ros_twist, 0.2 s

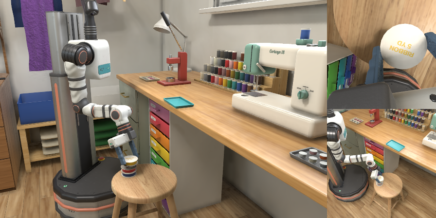R 403 -223 535, 42 -11 -90, -27 -96 0, 71. Camera 948 -1242 1097, -35 89 -28, 93 36 -1

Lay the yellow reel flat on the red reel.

twist: {linear: {x: -0.022, y: -0.010, z: -0.036}, angular: {x: 0.04, y: -0.01, z: 0.04}}
gripper: {position: 0.067}
